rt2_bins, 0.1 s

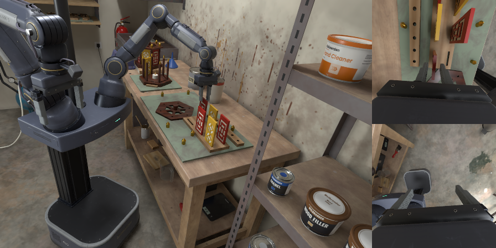R 330 -331 1187, 0 0 -100, 0 -100 0, 110. L 513 334 1038, 11 -9 -99, -61 -79 1, 30. Base. Camera 897 -730 1546, -35 79 -51, 89 45 10

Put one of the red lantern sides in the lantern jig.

0 128 128 128 128 128 128 0 128 128 122 128 128 128 185 128 128 128
